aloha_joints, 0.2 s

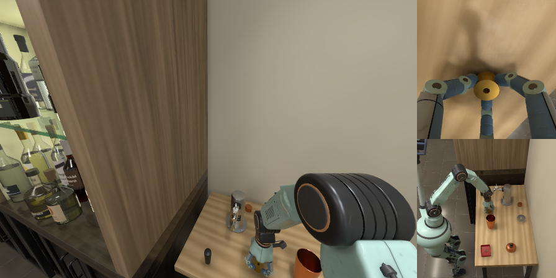R joints 2 29 112 0 30 -156, 433 -15 20, 0 0 -100, -90 45 0, 29, tips 0 -23 146, 20 11 146, -19 11 146. Torso joints 258. Camera 67 207 727, 94 -3 -34, -3 -100 0
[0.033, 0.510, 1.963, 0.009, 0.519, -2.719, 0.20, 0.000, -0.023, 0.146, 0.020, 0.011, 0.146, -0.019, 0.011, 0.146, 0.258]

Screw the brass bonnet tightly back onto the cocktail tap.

[0.033, 0.473, 1.964, 0.008, 0.555, -2.719, 0.10, 0.000, -0.008, 0.139, 0.000, 0.000, 0.135, 0.001, 0.000, 0.135, 0.258]
